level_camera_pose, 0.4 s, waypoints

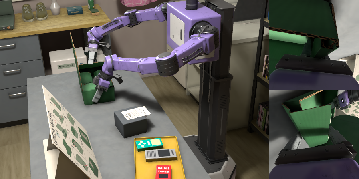R -284 821 1834, -11 61 -78, 17 -76 -62, 94. L -244 896 1606, -47 87 -11, 23 0 -97, 24. Base. Camera 923, -2 47 88, 100 5 0
R429705709489561422517424438094 L439724651453587489523500403024 B500500500

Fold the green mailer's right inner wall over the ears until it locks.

R429703708491556418515419443094 L438727651451586488523500403024
